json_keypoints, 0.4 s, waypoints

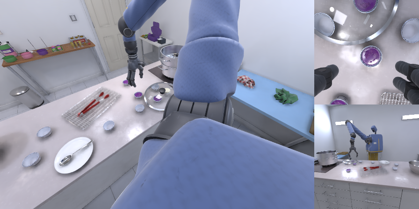R 553 -615 176, -1 -1 -100, -5 100 -1, 98, tips 0 -61 177, 15 59 178, -15 59 178. Base. Head -62 48. Camera 91 -77 665, 31 -59 -75, -88 -47 0
{"arm": {"points": [553.6, -613.1, 296.1, 555.6, -673.3, 176.8, 550.0, -555.8, 175.4], "thumb": [0.0, -60.8, 176.7], "index": [15.2, 59.5, 178.3], "middle": [-15.2, 59.1, 178.1]}, "base": [0.0, 0.0, 0.000], "head": [-1.084, 0.839]}

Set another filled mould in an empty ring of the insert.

{"arm": {"points": [557.2, -600.4, 214.8, 560.6, -659.8, 95.0, 552.8, -542.1, 94.5], "thumb": [0.0, -60.9, 176.8], "index": [15.2, 60.3, 178.1], "middle": [-15.2, 59.9, 178.0]}, "head": [-1.082, 0.839]}
